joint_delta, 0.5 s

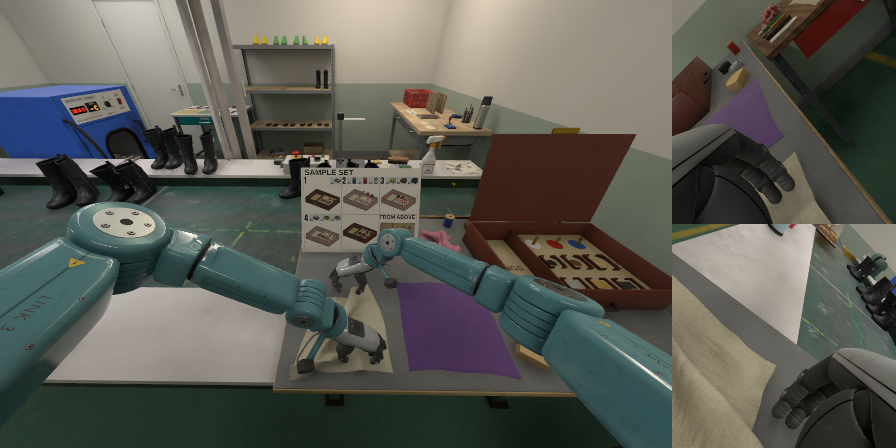R joints 66 18 -76 61 90 -52 -45, 543 -37 28, 0 0 -100, 24 97 0, 41, tips 15 19 125, 21 74 125, 4 76 125. L joints 92 12 -124 100 74 -20 9, 355 -52 28, 0 0 -100, -4 100 0, 47, tips 15 -16 124, 21 -78 125, 4 -78 126. Torso joints 382. Base. Head 0 37. Camera 131 0 581, 80 0 -60, 0 -100 0

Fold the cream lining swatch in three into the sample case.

R496498498499493509509501t500499500i500501500m500500500 L493498499495493502502499t500500500i500500500m500499500 B500500500 E500500
